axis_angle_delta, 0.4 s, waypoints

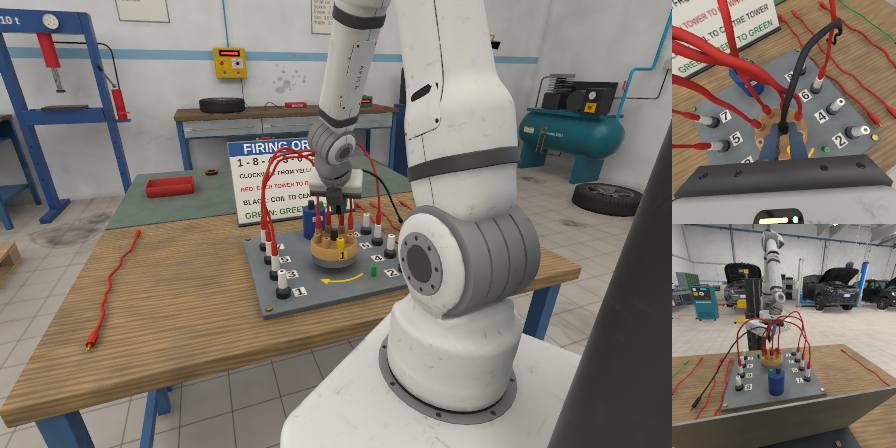R 434 -269 178, 31 -51 -81, -87 -49 -2, 13. Base. Camera -31 344 475, 56 -72 -40, -79 -61 0

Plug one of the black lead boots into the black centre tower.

position: 1.4 0.2 -2.0; rotation: -0.87 -0.10 -0.49 3.1; gripper: 0.0
base: 0.0 0.0 0.0
